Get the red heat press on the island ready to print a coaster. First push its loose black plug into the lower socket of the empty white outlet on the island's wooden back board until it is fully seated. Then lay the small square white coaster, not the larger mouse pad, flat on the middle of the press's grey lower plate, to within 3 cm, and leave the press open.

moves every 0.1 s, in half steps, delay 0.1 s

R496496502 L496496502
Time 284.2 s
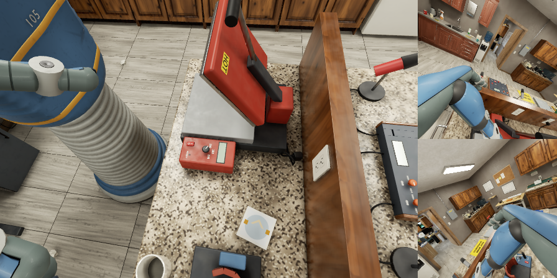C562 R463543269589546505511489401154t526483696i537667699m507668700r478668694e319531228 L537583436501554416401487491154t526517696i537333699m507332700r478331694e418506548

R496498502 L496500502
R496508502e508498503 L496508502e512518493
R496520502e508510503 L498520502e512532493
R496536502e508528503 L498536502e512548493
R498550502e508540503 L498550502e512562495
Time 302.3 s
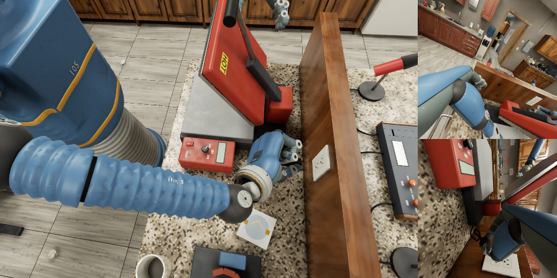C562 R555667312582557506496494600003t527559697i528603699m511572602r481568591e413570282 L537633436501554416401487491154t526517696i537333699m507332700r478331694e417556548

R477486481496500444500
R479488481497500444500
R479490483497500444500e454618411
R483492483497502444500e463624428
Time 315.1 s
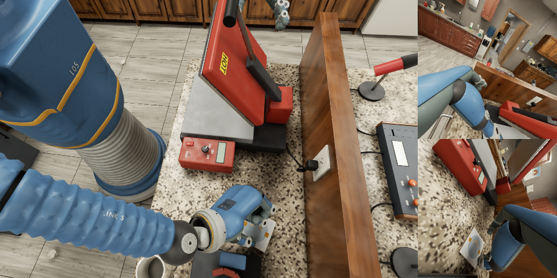C562 R524681270552581474546499589055t527519697i527631700m511570619r481565607e398553275 L537633436501554416401487491154t526517696i537333699m507332700r478331694e418556548

R494510494502504498500
R494510494
R496510494502504498500
R496510494
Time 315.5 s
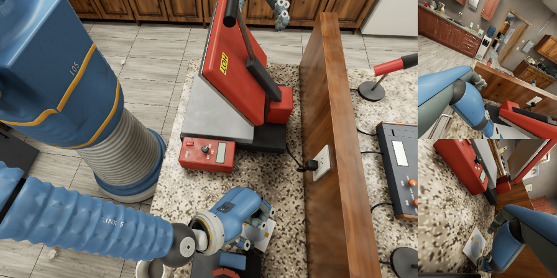C562 R524683269552581474547498588057t527518698i526631700m511570619r481565607e398554273 L537633436501554416401487491154t526517696i537333699m507332700r478331694e418556548

R496512498
R496512500
R498514502
R498514500
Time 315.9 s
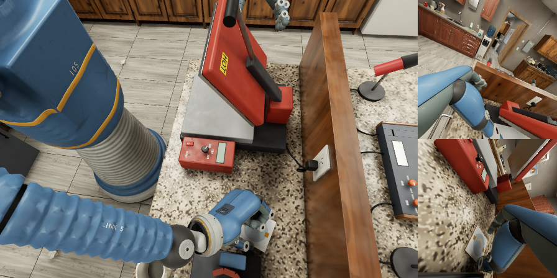C562 R524685268553581474548498588057t527518698i526631700m511570619r481565607e398556272 L537633436501554416401487491154t526517696i537333699m507332700r478331694e418556548

R498514500
R496512500
R496510500
R496508500
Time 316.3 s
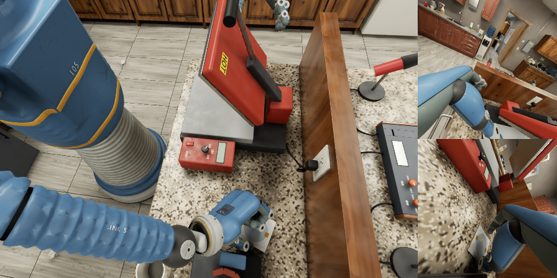C562 R524688269553581474548498588057t527518698i526631700m511570619r481565607e398558271 L537633436501554416401487491154t526517696i537333699m507332700r478331694e418556548

R496506500
R498506500
R498504500
R498504500
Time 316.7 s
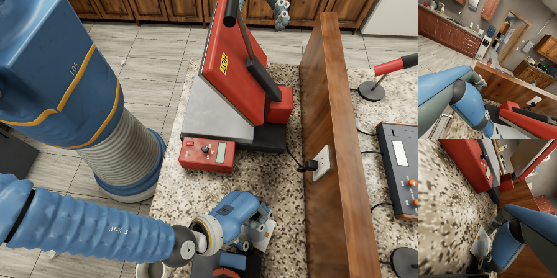C562 R524689269553581474548498588057t527518698i526631700m511570619r481565607e399559270 L537633436501554416401487491154t526517696i537333699m507332700r478331694e418556548

R496504500
hold
hold
Rt501499501
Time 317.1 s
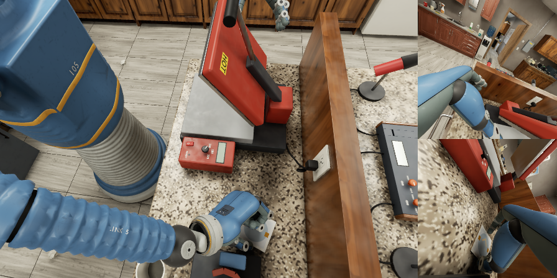C562 R524690269553581473548498588057t526518697i526631700m511570619r481565607e399559270 L537633436501554416401487491154t526517696i537333699m507332700r478331694e418556548

hold
hold
hold
R498498498t502506500i500494500
Rt502512500i500488500
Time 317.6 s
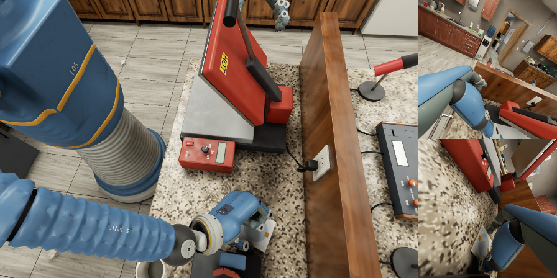C562 R524690269552581473548498588056t525518698i526630700m511570619r481565607e399559271 L537633436501554416401487491154t526517696i537333699m507332700r478331694e418556548

Ri500488500
Rt501511500i501488500
Rt501510500i500499500
Rt501503500i500501500
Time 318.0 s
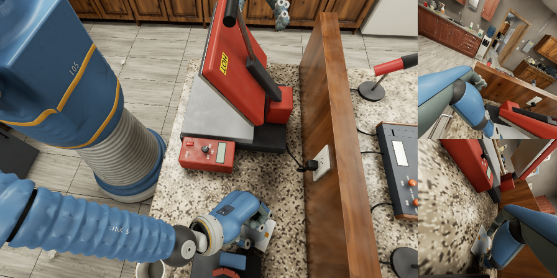C562 R524690269553581473548498588041t525528699i526620700m511570619r481565607e399559271 L537633436501554416401487491154t526517696i537333699m507332700r478331694e418556548

Rt501502499i500496499r500500499
Rt502504499i501491499m500500496r500500495
Rt502507499i501488499m500499495
Rt502508499m500499495r500500495
R496498498m500500495r500500495
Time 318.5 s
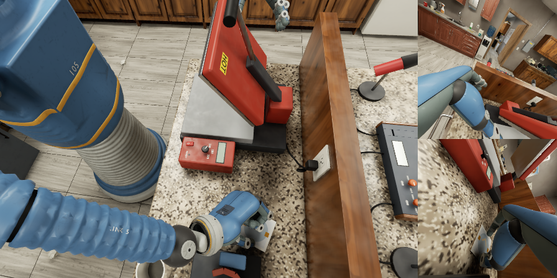C562 R524690269553581473548498588040t525528698i526620700m511569615r481565602e399559270 L537633436501554416401487491154t526517696i537333699m507332700r478331694e418556548

R496494498m500500495r500501495
R496488498m500500495r500501496
R496480500m500500495r500501496
R496472500m500500495r500501496
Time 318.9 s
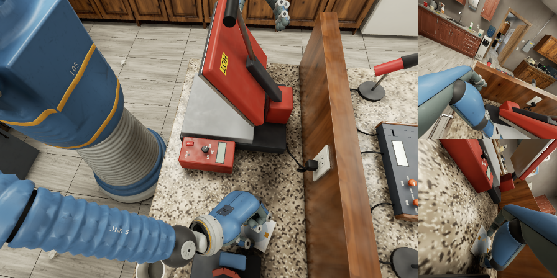C562 R524689268553581473548498588040t525528698i526619700m511569608r481566596e398558271 L537633436501554416401487491154t526517696i537333699m507332700r478331694e418556548

R496466500m500500495r500501496e509494515
R498460500t501511499i501490499m500501497r500502497e509490517
R498456502t500508499i501493499m500502498r500502498
R498456502t500500501i500503501m500501517r500497515
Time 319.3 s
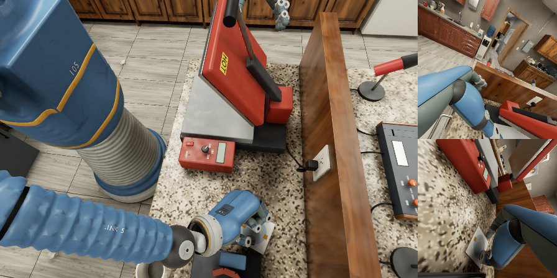C562 R524685268553581474548497588023t527540697i528606699m511570603r481568591e397555272 L537633436500554416401487491154t526517696i537333699m507332700r478331694e418556548

R498466502t500498501i500503501m500500516
Ri499505501r500497511
Rm499501503r500500503
hold
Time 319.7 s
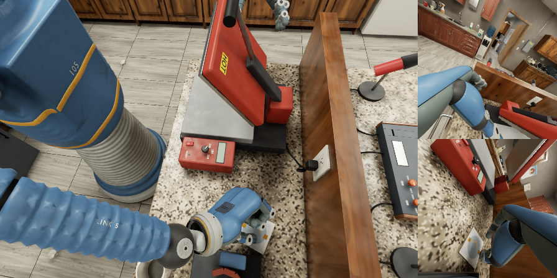C562 R524680269553581474548498588026t527539698i528610700m511570618r482564606e397552273 L537633436501554416401487491154t526517696i537333699m507332700r478331694e418556548

R496492502502504498500t500494500i499506500m500500501
R496476504506516496500t500485500i499515500
R494460504512528493500t500483500i499517500
R494446504517536489500
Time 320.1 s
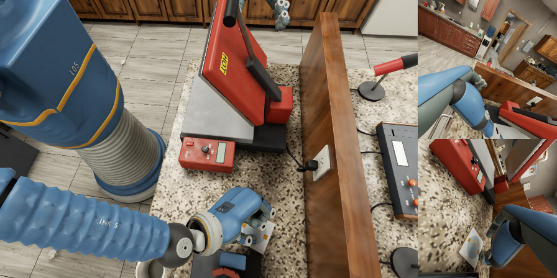C562 R524679269552581473551496586041t527529698i527622700m511570619r482564606e394551271 L537633436500554416401487491154t526517696i537333699m507332700r478331694e418556548

R494448504521538489500
R494462502521532489500
R492478502517524491500e451558421
R492492504516518493500e477544453
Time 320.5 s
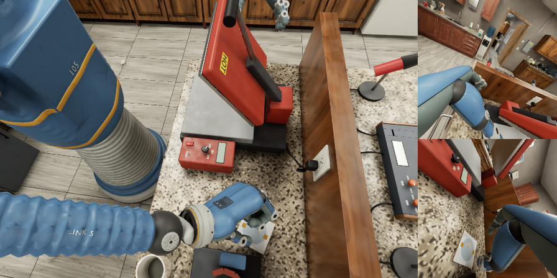C562 R523672269551581470566486574053t527521698i526629700m511570619r482564606e382555258 L537633436501554416401487491154t526517696i537333699m507332700r478331694e418556548

R492496504514516493500e503516492
R494498504511516491500e526488526
R496498506509516491500e539472548
R496496504510516493500e543474551
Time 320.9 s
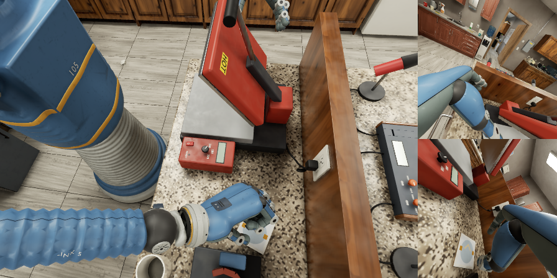C562 R523672269551581472571478567053t527521698i526629700m511570619r482564606e382554258 L537633436501554416401487491154t526517696i537333699m507332700r478331694e418556548

R498496502510516495500
R498496500510518495500
R498496500515528491500
R498498502523540487500
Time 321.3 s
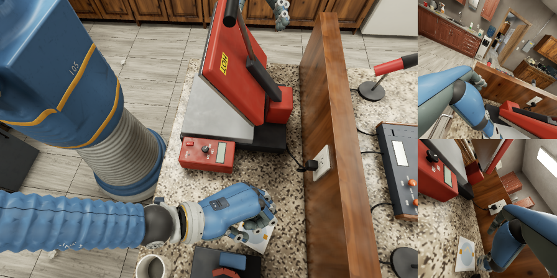C562 R523672269552581472575473560053t527521698i526629700m511570619r482564606e385550264 L537633436501554416401487491154t526517696i537333699m507332700r478331694e418556548

R498496500529550484500
R498496498535558480500
R498496498539568478500
R496498498545574475500
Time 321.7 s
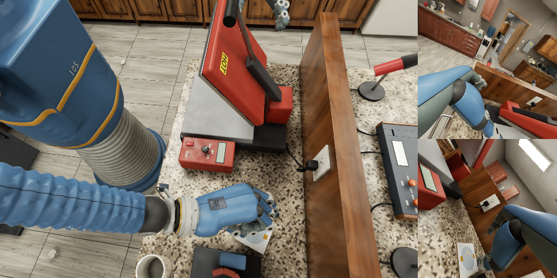C562 R523672270552581473583459538053t527521698i526629700m511570619r482564606e392546274 L537633436501554416401487491154t526517696i537333699m507332700r478331694e418556548

R496498498548582473500
R496500496552588473500
R496500498556594470500e566528568
R496502498558598468500
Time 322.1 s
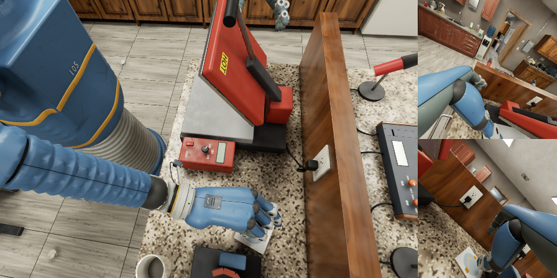C562 R523672269552581473580443484053t527521698i526629700m511570619r482564606e401546286 L537633436501554416401487491154t526517696i537333699m507332700r478331694e418556548

R496500502562602466500
R494502502566606466500
R494500502568608464500
R494502504566606466500e551548545
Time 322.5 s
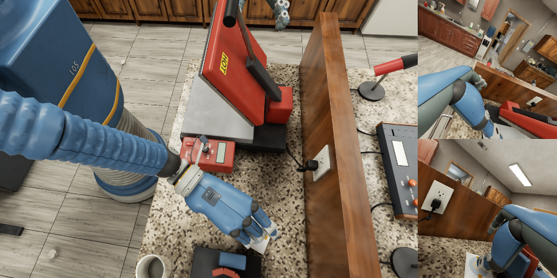C562 R523671269552580472553444436053t527521698i526629700m511570619r482564606e407549291 L537633436501554416401487491154t526517696i537333699m507332700r478331694e418556548

R496502504562598468500
R496502504554586473500
R496504504547572475500
R496514504539560480500
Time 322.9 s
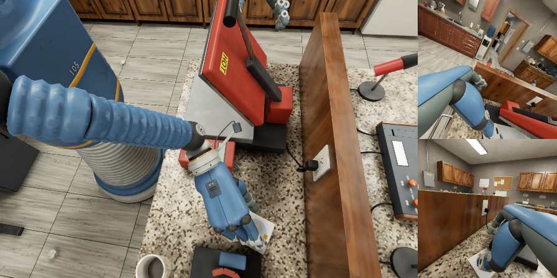C562 R523672269552581471496469405053t527521698i526629700m511570619r482564606e413556296 L537633436501554416401487491154t526517696i537333699m507332700r478331694e417556548

R496528504533552482500
R496540502529546484500
R496544502527542484500
R496538500523536487500
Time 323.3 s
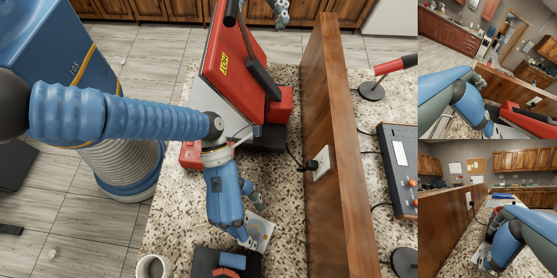C562 R522676270551581471467488407053t527521698i526629700m511570619r482564606e417563296 L537633436501554416401487491154t526517696i537333699m507332700r478331694e417556548

R496530500521530489500
hold
R496506498508510496500
hold
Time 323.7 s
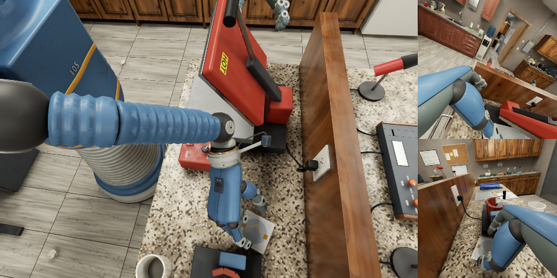C562 R522681270551581471452499412053t527521698i526629700m511570619r482564606e418567295 L537633436501554416401487491154t526517696i537333699m507332700r478331694e417556548

hold
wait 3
R496498496
hold
R498498496
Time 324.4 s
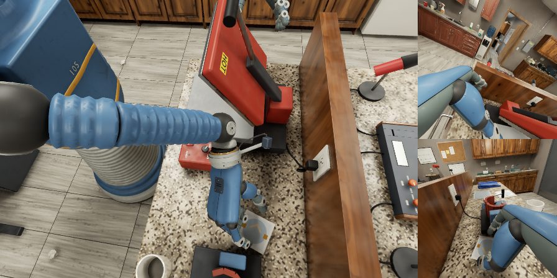C562 R522681270551581471451500413053t527521698i526629700m511570619r482564606e418567295 L537633436501554416401487491154t526517696i537333699m507332700r478331694e417556548

hold
R498498498
hold
hold
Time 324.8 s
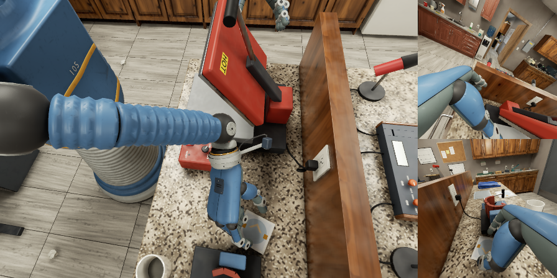C562 R522681270551581471451500413053t527521698i526629700m511570619r482564606e418567295 L537633436501554416401487491154t526517696i537333699m507332700r478331694e417556548

R496514492t500497500i500502500
R495528484
R495540482i500502500
R495540484
R497532490
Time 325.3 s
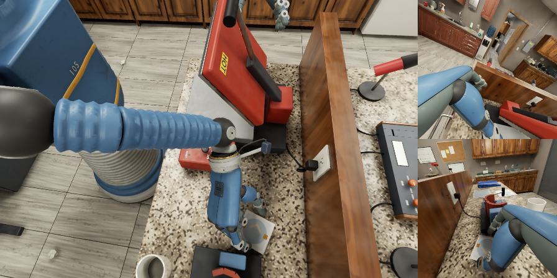C562 R522686268551581471451500413057t527518698i526631700m511570619r482564606e419569294 L537633436501554416401487491154t526517696i537333699m507332700r478331694e417556548

R496524494
hold
R496506498
hold
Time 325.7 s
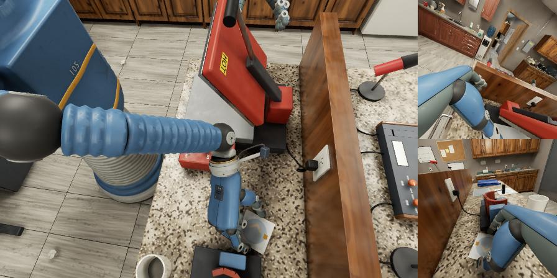C562 R522690267551581471451500413057t527518698i526631700m511570619r482564606e420572294 L537633436501554416401487491154t526517696i537333699m507332700r478331694e417556548

Rt500505500i500496500
Rt500513500i500488500
Ri500488500
Rt499510500i500488500
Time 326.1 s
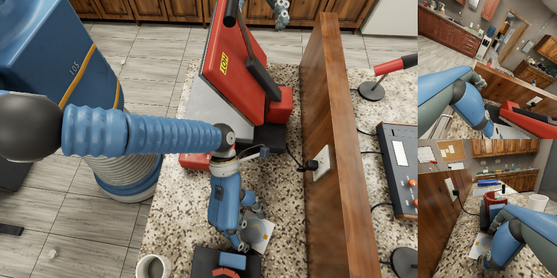C562 R522690267551581471451500413045t527526698i526623700m511570619r482564606e420572294 L537633436501554416401487491154t526517696i537333699m507332700r478331694e417556548

Rt499498500i500499500
Rt500502500i501495499m500500499r500500499
Rt500506499i501492499m500499495r500500495
Rt500509499i501489499
Rm500499495r500500495
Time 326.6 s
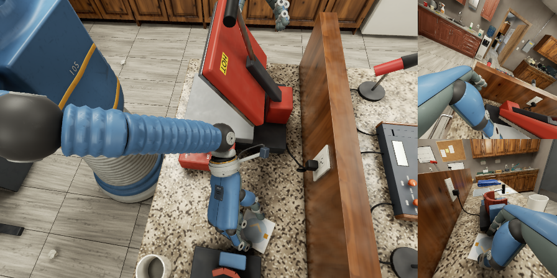C562 R522690267551581471451500413043t527527698i527621700m511570616r482564603e420572294 L537633436501554416401487491154t526517696i537333699m507332700r478331694e417556548

R498492498m500500495r500500495
R498484500m500500495r500501495
R498472500m500500495r500501496
R498462500m500500495r500501496
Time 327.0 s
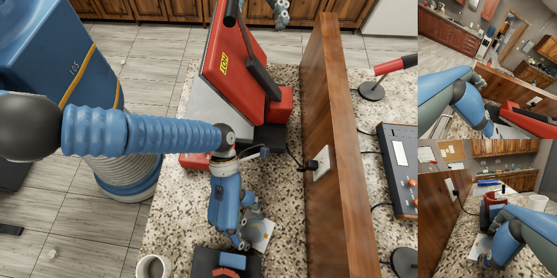C562 R522689267551581471451500413043t527527698i527621700m511569610r482565597e420571294 L537633436501554416401487491154t526517696i537333699m507332700r478331694e417556548

R498454502m500500495r500501496
R500452504m500501496r500501496
R500460504
Rm500502497r500502498
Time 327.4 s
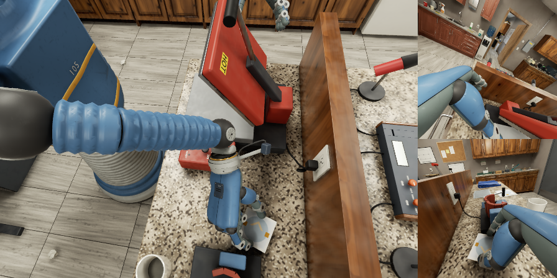C562 R522683268552581471451500413043t527527698i527621700m511570604r481566592e418567294 L537633436501554416401487491154t526517696i537333699m507332700r478331694e417556548

hold
hold
hold
R483484513502486496500
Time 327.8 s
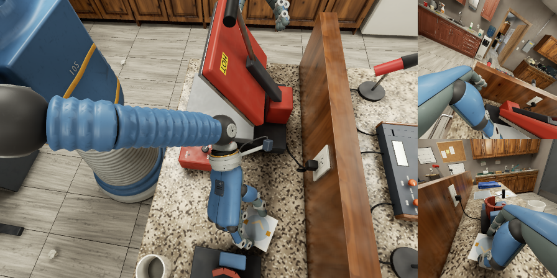C562 R523681268551581471451500413044t527527698i527621700m511572601r481568590e418567294 L537633436501554416401487491154t526517696i537333699m507332700r478331694e417556548

R468470528503470492500
R452458541505458488500
R445450550507450486500
R443450552509448487500
